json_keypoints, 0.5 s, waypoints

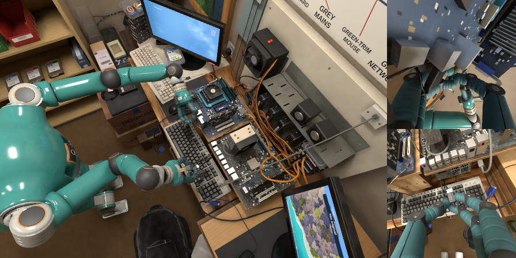R 604 -216 969, 64 9 -76, -4 -99 -15, 0, tips 0 -10 145, 12 13 146, -12 0 144. L 670 -22 963, 0 -88 -48, 49 -42 77, 0, tips 0 11 131, 12 -4 132, -12 2 129. Base. Camera 531 -395 1776, 16 38 -91, 94 -34 2
{"right": {"points": [526.9, -226.8, 1060.8, 604.3, -205.7, 971.0, 603.6, -225.4, 968.0], "thumb": [0.0, -9.9, 144.8], "index": [11.5, 12.9, 145.9], "middle": [-11.5, 0.2, 144.3]}, "left": {"points": [669.1, 82.7, 1021.0, 674.4, -26.7, 971.0, 664.7, -18.3, 955.6], "thumb": [0.0, 10.9, 130.9], "index": [11.5, -4.1, 132.4], "middle": [-11.5, 2.4, 129.0]}, "base": [0.0, 0.0, 0.000]}

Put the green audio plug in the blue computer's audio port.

{"right": {"points": [527.0, -227.1, 1060.8, 604.4, -206.0, 971.0, 603.6, -225.7, 968.0], "thumb": [0.0, 9.0, 134.8], "index": [11.5, -2.2, 139.9], "middle": [-11.5, -9.0, 139.3]}, "left": {"points": [682.9, 84.5, 1022.3, 686.9, -24.5, 971.3, 677.0, -15.8, 955.9], "thumb": [0.0, 4.8, 126.8], "index": [11.5, 3.4, 128.3], "middle": [-11.5, 2.7, 128.9]}, "base": [0.1, 0.0, 0.000]}
